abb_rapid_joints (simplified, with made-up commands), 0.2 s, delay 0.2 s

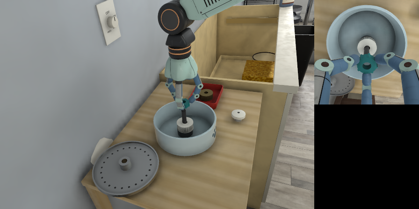R joints 0 11 93 0 64 -167, 471 4 979, 1 0 -100, -98 22 -1, 32, tips 0 -23 146, 21 13 146, -21 13 146. Torso joints 166. Base. Camera 186 500 1373, 51 -65 -57, -83 -54 -13
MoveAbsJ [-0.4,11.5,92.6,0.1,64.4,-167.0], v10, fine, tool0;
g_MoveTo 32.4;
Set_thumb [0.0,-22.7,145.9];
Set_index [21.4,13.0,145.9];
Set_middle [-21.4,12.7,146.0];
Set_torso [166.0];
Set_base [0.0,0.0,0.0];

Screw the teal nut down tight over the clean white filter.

MoveAbsJ [-0.4,12.2,93.6,0.1,62.7,-166.9], v50, fine, tool0;
g_MoveTo 17.4;
Set_thumb [0.0,-7.5,138.6];
Set_index [2.3,1.4,135.7];
Set_middle [-2.3,1.1,135.8];
Set_base [0.1,0.0,0.0];
